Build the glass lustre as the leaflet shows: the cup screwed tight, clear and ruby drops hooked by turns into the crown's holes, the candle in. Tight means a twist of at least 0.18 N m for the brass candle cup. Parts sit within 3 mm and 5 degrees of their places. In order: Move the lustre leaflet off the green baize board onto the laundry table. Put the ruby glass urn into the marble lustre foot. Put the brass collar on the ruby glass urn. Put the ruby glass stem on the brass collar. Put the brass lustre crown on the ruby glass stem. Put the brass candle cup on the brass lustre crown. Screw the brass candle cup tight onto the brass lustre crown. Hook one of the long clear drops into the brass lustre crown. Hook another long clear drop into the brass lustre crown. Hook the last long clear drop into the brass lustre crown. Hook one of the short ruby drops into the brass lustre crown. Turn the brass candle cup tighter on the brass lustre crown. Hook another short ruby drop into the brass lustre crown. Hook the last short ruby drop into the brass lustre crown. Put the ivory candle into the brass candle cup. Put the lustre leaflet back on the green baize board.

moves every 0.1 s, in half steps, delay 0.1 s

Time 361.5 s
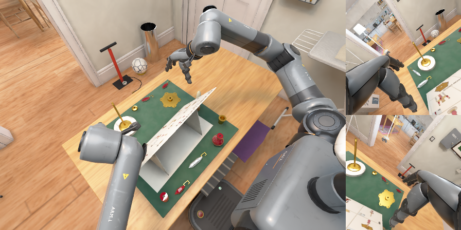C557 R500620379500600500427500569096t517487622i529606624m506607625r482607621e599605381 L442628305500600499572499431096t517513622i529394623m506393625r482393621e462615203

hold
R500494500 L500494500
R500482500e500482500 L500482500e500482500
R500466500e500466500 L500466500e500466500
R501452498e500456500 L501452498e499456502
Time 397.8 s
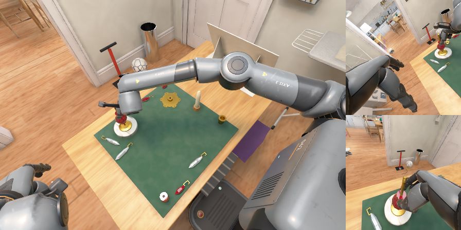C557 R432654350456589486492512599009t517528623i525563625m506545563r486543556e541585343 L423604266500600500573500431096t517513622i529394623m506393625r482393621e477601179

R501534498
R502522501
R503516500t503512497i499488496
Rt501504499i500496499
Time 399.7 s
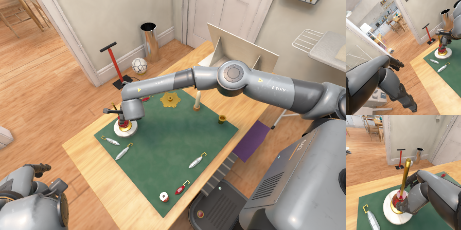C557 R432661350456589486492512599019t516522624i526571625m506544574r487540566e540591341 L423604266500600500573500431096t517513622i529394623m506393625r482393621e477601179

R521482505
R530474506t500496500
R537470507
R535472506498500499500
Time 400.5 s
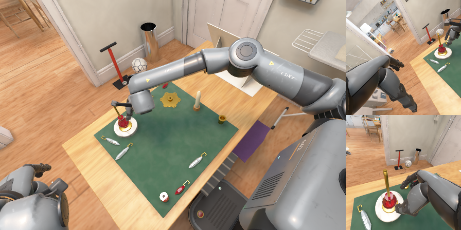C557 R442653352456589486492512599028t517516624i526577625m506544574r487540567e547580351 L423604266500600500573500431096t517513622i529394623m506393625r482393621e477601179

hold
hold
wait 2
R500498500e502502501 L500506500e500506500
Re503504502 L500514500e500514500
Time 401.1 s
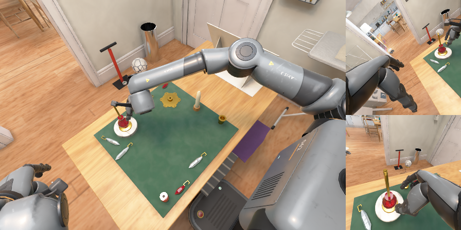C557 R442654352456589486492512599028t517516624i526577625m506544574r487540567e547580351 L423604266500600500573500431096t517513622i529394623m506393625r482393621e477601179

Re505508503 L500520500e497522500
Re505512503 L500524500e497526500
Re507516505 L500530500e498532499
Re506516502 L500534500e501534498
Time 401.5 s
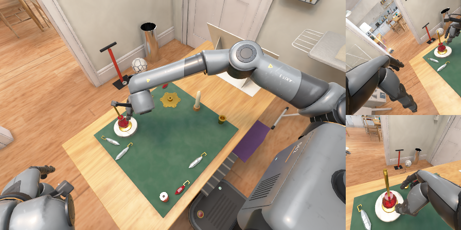C557 R442653352456589486492512599028t517516624i526577625m506544574r487540567e548582352 L423609266500600500573500431096t517513622i529394623m506393625r482393621e477605179

Re506518502 L502538501e501538498
Re506518502 L500540500e501538498
Re506518502 L500540500e501538498
Re506520502 L501540498e501540498
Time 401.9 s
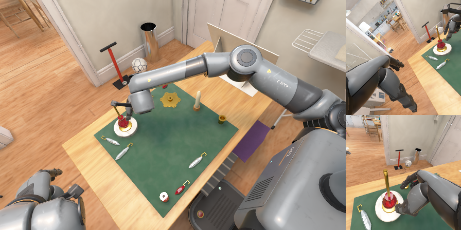C557 R442653352456589486492512599028t517516624i526577625m506544574r487540567e549586352 L422617266500600500573500431096t517513622i529394623m506393625r482393621e477613179

Re506520502 L503538500e500538500
Re506518499 L500536500e500536500
Re506520499 L500532500e499534502
Re506522499 L500526500e497530500
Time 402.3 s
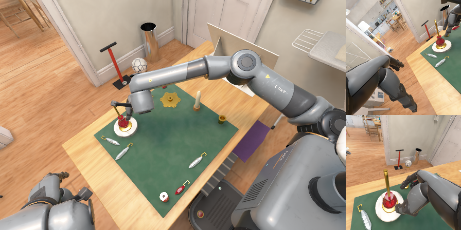C557 R442653352456589486492512599028t517516624i526577625m506544574r487540567e550590352 L423626266500600500573500431096t517513622i529394623m506393625r482393621e477621179

R500500500e504518501 L502520501e499524502
Re503512500 L502514501e499516502
L500508500
hold
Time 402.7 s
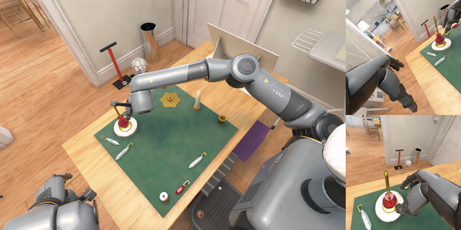C557 R442653352456589486492512599028t517516624i526577625m506544574r487540567e551594352 L423630266500600500573500431096t517513622i529394623m506393625r482393621e477626179

hold
hold
R510510507494504498500t500498500i500502500
R520518517490510497500t500497500i500503500
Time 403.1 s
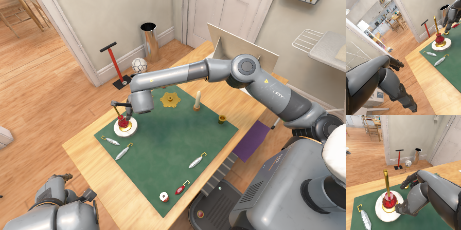C557 R442654352456589485493513599028t517516624i526577625m506544574r487540567e551594352 L423630266500600500573500431096t517513622i529394623m506393625r482393621e477627179

R525526540489514495500t500497500 L502500501
R525530562492516494500
R514540581500518497500
R501548592507520500500
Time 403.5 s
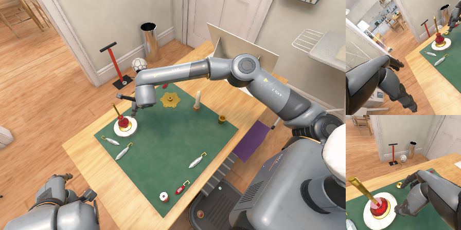C557 R447659362458589484504520598032t517513624i527580625m506544574r487540567e553597356 L423630266500600500573500431096t517513622i529394623m506393625r482393621e477627179

R487554577513518502500
R479552557515516503500
R480544535512512504500
R483530520510506503500
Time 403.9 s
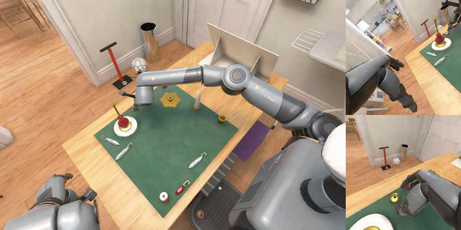C557 R444671378455589497516512598032t517513624i527580625m506544574r487540567e549605354 L423630266500600500573500431096t517513622i529394623m506393625r482393621e477627179

R490514507
R497504500503502502500
hold
hold
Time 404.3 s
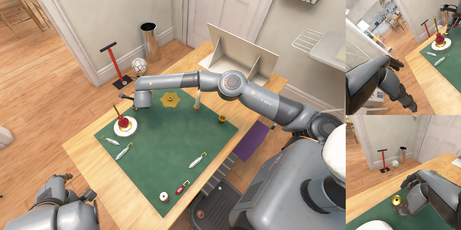C557 R442674380454589501519508598032t517513624i527580625m506544574r487540567e546609350 L423630266500600500573500431096t517513622i529394623m506393625r482393621e477627179

hold
R497512500
R493524500501500498500
R490532500
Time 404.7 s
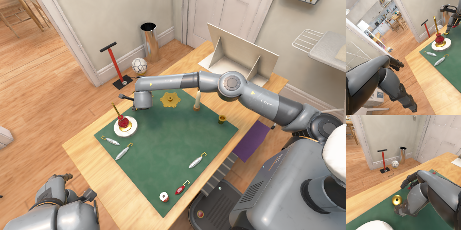C557 R442675380454589501519508598032t517513624i527580625m506544574r487540567e546609350 L423630266500600500573500431096t517513622i529394623m506393625r482393621e477627179

R490532500
R493528500
R496524499
R499514502
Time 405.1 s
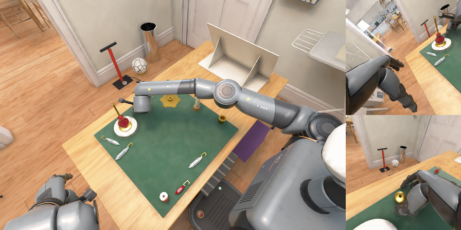C557 R440682380455589502519508598032t517513624i527580625m506544574r487540567e543615346 L423630266500600500573500431096t517513622i529394623m506393625r482393621e477627179

hold
Rt500506500i499495500
hold
hold
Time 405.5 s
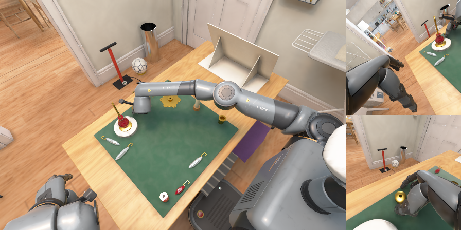C557 R440682380454589502519507598030t517515624i526578625m506544574r487540567e542616345 L423630265500600500573500431096t517513622i529394623m506393625r482393621e477627179

Rt500504500i500495500
Rt500504500i500494500
Rt500504500
Rt500504500i500494500
Rt499505500i499494500
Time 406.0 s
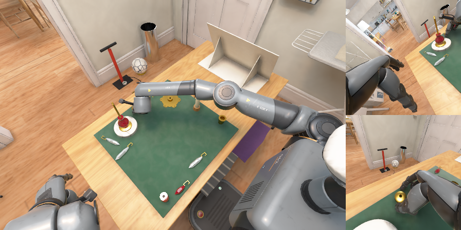C557 R440682380454589502519507598023t517519624i526573625m506544574r487540567e542616346 L423630265500600500573500431096t517513622i529394623m506393625r482393621e477627179

Ri499494500
Rt499506500i499493500
Rt500503499i500498499
Rt500505499i500494498r500500499
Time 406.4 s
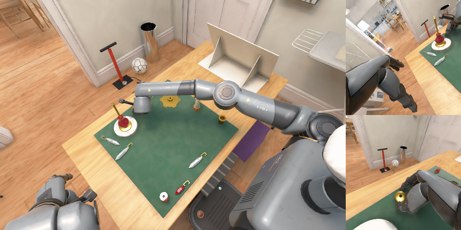C557 R440682380454589502519508598018t517521624i525568625m506544574r487540567e542616346 L423630265500600500573500431096t517513622i529394623m506393625r482393621e477627179

Rt500509498i499491497m500500498r500500497
Rt500513498i499488497m500500497
Rt500512498m500500497r500500497
Rm500500497r500500497
Ri499490497m500500497r500500497
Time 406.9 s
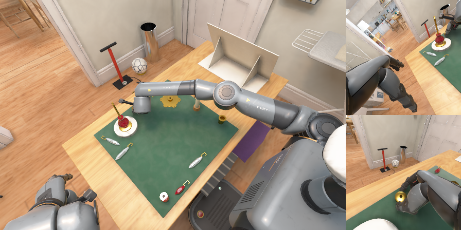C557 R439682380454589502519508598017t517521624i525566625m506544571r487540563e542616346 L423630265500600500573500431096t517513622i529394623m506393625r482393621e477627179

Rm500500497r500500497
hold
R500496500m500500497r500501497 L500500507504500505500
R500480500 L500500517509500511500
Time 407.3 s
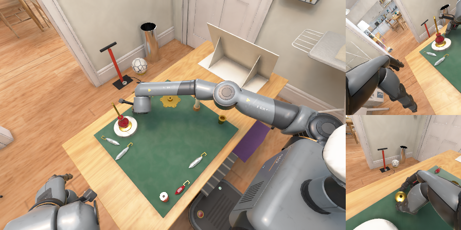C557 R439682380454589502519508598017t517521624i525566625m506544568r487540560e542616346 L423630266500600500573500431096t517513622i529394623m506393625r482393621e477627179

R498450499499496502500t502511498i500492498m500500497r500501498 L502502531519500521500
R495418497497490505500t503507499i500495499m500501498r500501499 L505502548531500532500
R493394493494484508500t503506499m500501499r500501500 L505502558538500540500
R489380485491480509500t502507499i499493499 L505502562539500542500
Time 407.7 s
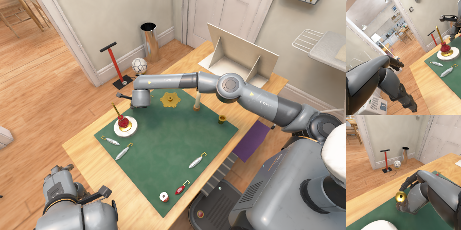C557 R439670379453588498514510599017t516522624i525567625m506544565r487542557e545610349 L422630275481597518570526434096t517513622i529394623m506393625r482393621e479635179

R486372478491478509500t501508499i499492498 L505504555535500537500
R485374470493480507500t501509498i499491497 L505504541525502527500
R484378457495482507500t502511498i499490497m500500499r500501499 L503504524516502516500
R485384442498486503500t503512498i499489497
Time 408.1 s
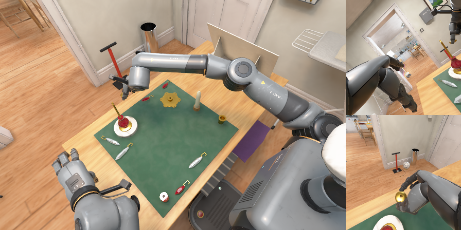C557 R435643373449585486498515599017t516522624i525566625m506545565r487542558e550598353 L423630286460583538560555442096t517513622i529394623m506393625r482393621e484648180

R483404427501494498500
R484434415506502492500 L500500500
R488466420508508489500
R493492441510510490500
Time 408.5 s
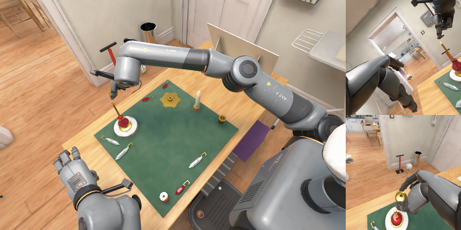C557 R432625357452586486495513599017t517522624i525567625m506545564r486543557e547590345 L423630287459582539559557443096t517513622i529394623m506393625r482393621e484650180

R496506468507508493500
R501506488
hold
hold
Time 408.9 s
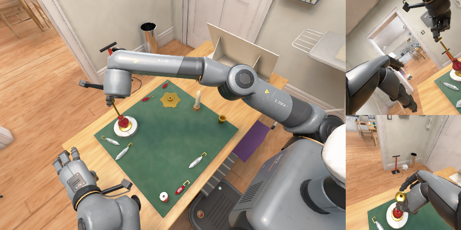C557 R432625351455589492501509600017t517522624i525567625m506545564r486543557e542589336 L422630286459582539559557443096t517513622i529394623m506393625r482393621e484650180

hold
hold
hold
hold
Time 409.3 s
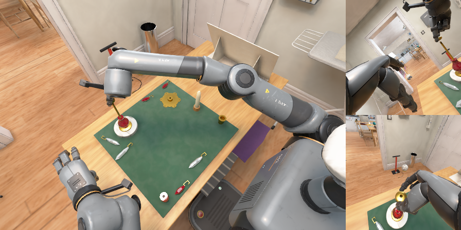C557 R432625351455589492501509600017t517522624i525567625m506545564r486543557e542589336 L422630287459582539559557443096t517513622i529394623m506393625r482393621e484650180

hold
R499500502
R499500502
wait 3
R502502497500500503500
